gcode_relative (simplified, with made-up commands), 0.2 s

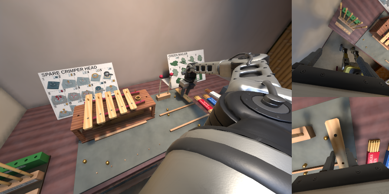R 290 -671 67, 0 0 -100, -39 -92 0, 33. L 371 291 454, 0 0 -100, 0 -100 0, 110. Base. Head -46 40. Camera 99 -61 523, 53 -55 -64, -72 -70 0

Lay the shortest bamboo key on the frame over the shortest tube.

T1 G91 G1 X-4.4 Y33.6 Z32.6 A0.0 B0.0 C0.0 S22.7
